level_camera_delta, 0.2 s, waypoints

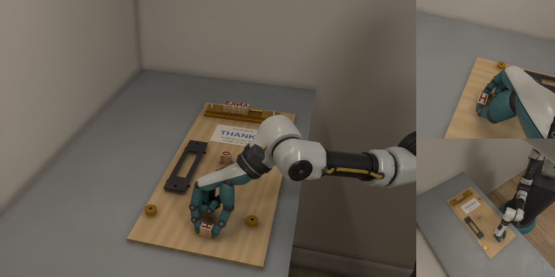R 6 622 669, -16 89 -43, -93 0 36, 10, tips 15 29 125, 15 65 126, 7 43 74, -10 40 66, -21 39 59. Base. Camera 654, 1 53 85, 100 -1 0

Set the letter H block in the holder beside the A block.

R500499500500500500490t500510497i502490497m500500497r500501497l501501497 B500500500
